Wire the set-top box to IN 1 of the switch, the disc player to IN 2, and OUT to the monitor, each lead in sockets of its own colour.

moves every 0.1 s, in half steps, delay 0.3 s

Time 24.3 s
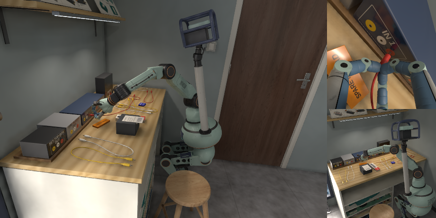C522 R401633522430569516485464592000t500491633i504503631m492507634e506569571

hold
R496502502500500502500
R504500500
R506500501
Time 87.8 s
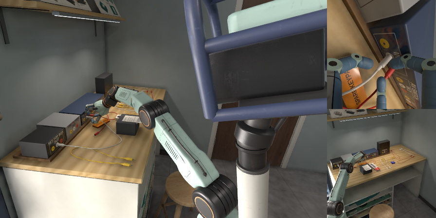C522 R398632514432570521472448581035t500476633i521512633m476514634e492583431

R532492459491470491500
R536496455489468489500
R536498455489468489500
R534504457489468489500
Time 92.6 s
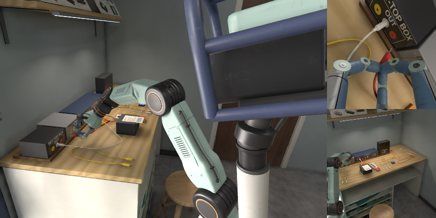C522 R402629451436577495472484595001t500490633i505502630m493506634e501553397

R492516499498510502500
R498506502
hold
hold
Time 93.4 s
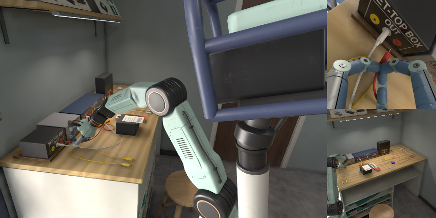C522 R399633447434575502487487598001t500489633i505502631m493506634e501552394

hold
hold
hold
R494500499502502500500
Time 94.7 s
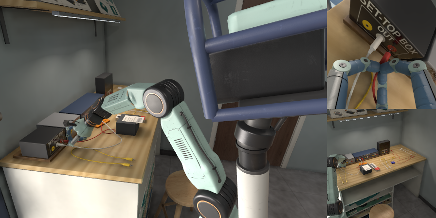C522 R394633448433574504491486599000t500489633i505502631m493506634e499554395

R496500500t500513491i486494489m517489484
Rt500514489i485493487m519488482
R494500499
R480502502502498502500
R468502503502498504500
R476502502
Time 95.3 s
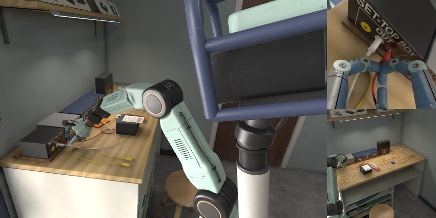C522 R394633448433574504490486599000t500489633i505502631m493506634e498554395

hold
R498502500
R506500501
R508500501
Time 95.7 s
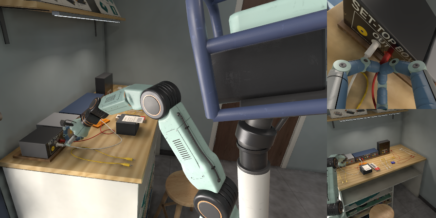C522 R390633448432573504490485598000t500490633i504502630m493506634e497555396

hold
hold
hold
Rt500512491i487494489m516488483
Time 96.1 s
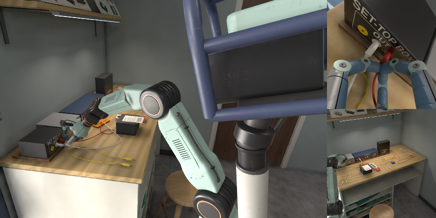C522 R391633448432573504490485598000t500490633i505502631m494507634e497555396

R502500500t500502496i498500496m504494491
Rt500490499i511507501m490502497
R502498500t500486500i516510502m485505498
R504490502t500485502m484507500
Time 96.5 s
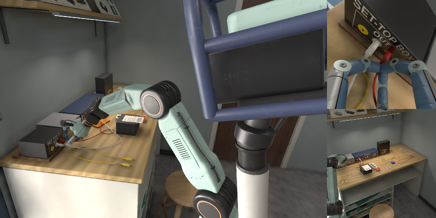C522 R391633448432573504490485598000t500490633i505502631m494507635e497555396

R508482503500496500500t500489502m491505502
R520478502500478498500t500496501m497502501
R534478501502460498500t500501500
R548486500502444498500
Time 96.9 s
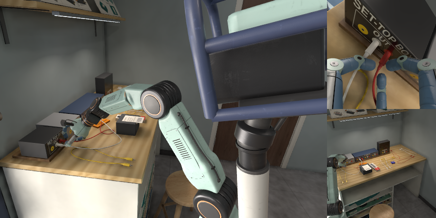C522 R392631449432573503489485598032t500475633i520511632m479512632e498554396

R554494497502432496500
R557498495504428496500
R557500493504426498500
R557500491502426498500
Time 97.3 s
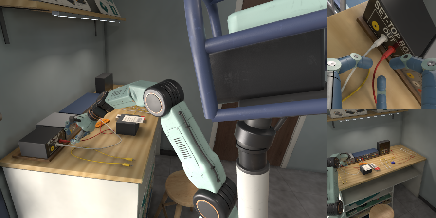C522 R400628448435574483458483589033t500475633i521512633m479512633e499556401

R555500489502426498500
R555500487504426498500
R554500485504428500500
R554502483504426500500
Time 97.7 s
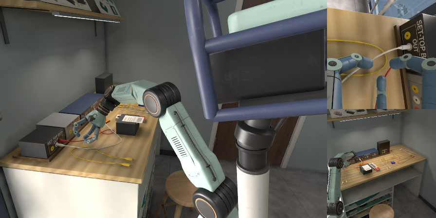C522 R413628445454576454417481553032t500476633i521512633m479512633e497562410

R552502481504426500500
R552502479502426500500
R554502479502426502500
R554502479502426502500
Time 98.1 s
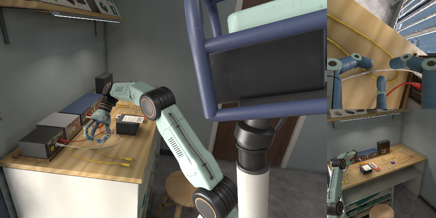C522 R426628441483578440402479501032t500476633i521512633m479512633e493567415

R554500477502424502500
R552500477502426502500
R552500477502426502500
R554500477502426504500
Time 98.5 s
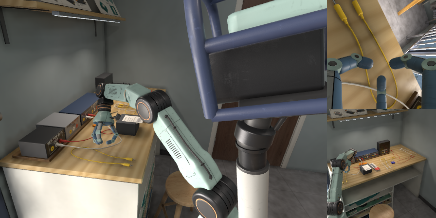C522 R439628437515579441417478449032t500476633i521512633m479512633e491568412

R554500477500426504500
R554500477500426504500
R554500477500426502500
R548502476500426502500
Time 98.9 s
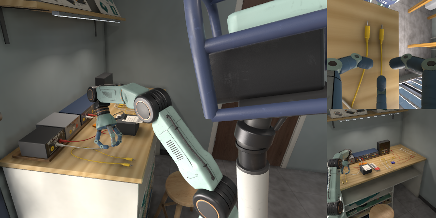C522 R451628432541581457457476413032t500476633i521512633m479512633e492561403

R536508477498426504500
R514518481496428504500
R491524485496428502500
R477528488498438502500
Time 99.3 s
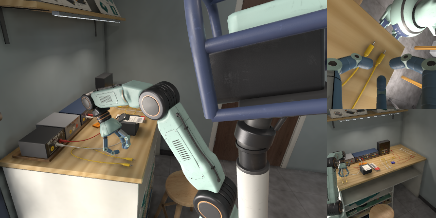C522 R463628428555582484510474404032t500476633i521512633m479512633e499552391

R475526492498450502500
R482516496498472502500
hold
R500500500500500500500
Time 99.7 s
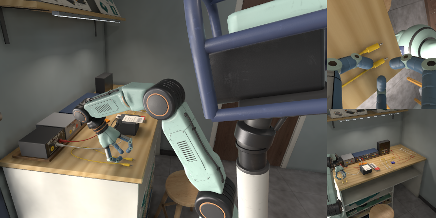C522 R461634426556582510555472421032t500476633i521512633m479512633e499551385

hold
R502502498t500505500i496498500m504498500
R512514497500502500500
R520526496500506500500t500505500i496498500m504497500
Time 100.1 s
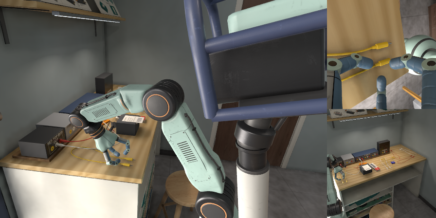C522 R459635426555583514561472426032t500476633i521512633m479512633e499551385

R518530496500508502500t500504500i496498500m504497500
R512526497500506502500t500503500i496498500m504497500
R504520500t500503500i496497500m505498500
R500514500t500504500i496497500m505498500
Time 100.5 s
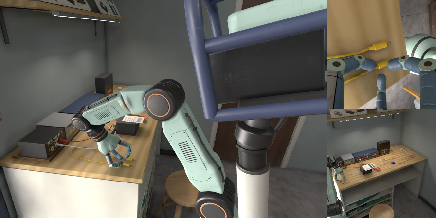C522 R462640425555583512559472424022t500481633i517510633m483509633e500551385

R500508500t500504500i495497500m505498500
Rt500504500i495498500m504497500
Rt500505500i499500500m500499500
R500500500t500504497i494497496m506496496
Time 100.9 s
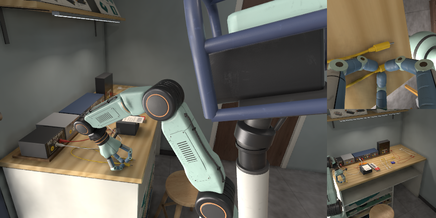C522 R463643425554583511558473423011t500486633i512506633m489507633e499551385

R500492500i494496496
R500480500t500503498i494497497m507496496
R498472502t500503498i496498498m506496496
R494468501t500504498m506496496
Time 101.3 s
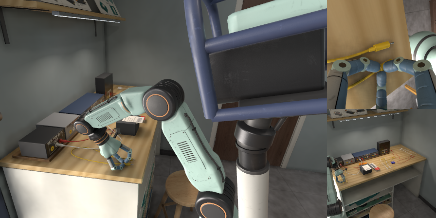C522 R463642425555583511558472423005t500489632i508505631m490506632e499551385

R490468501t500505497i497498498m507495495
R486472501i496498498
R490484501t500506496i495497497m508494494
Rm509494493
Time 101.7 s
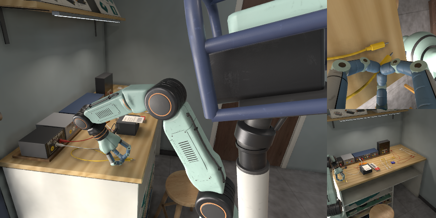C522 R462635425554583511558473423002t500489632i505503629m492506632e501550385

Rt500507495i494497496m510493492
hold
R498498498500506498500t500508495i493496495m511492491
R484488495500528498500
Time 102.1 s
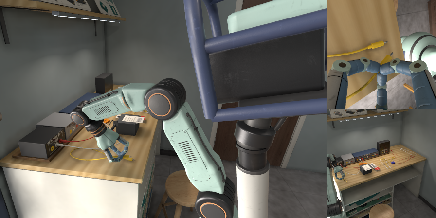C522 R460633425554583511558472423001t500489632i505502629m492506633e500550385

R468478493498552498500t500509494i491496494m513492490
R459478490496566496500t500510493i491495493m514491489
R455480488496572496500t500511493i490495493m514491488
R451484486496572496500t500511492i489494492m515490487
